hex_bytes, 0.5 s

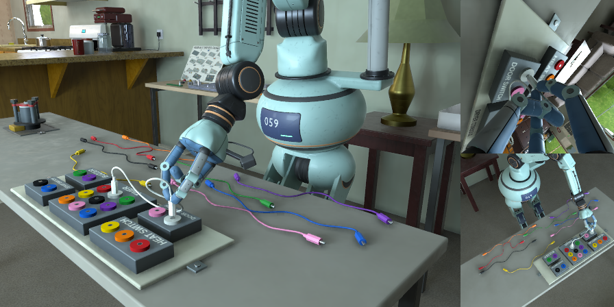R -101 279 676, -47 74 -47, -54 -67 -52, 15, tips 0 29 102, 9 3 144, -8 3 144. Base. Camera 1068, 0 28 96, 100 1 0

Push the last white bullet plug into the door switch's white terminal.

8027C0833800800800FED800800800800800800800800800800800800
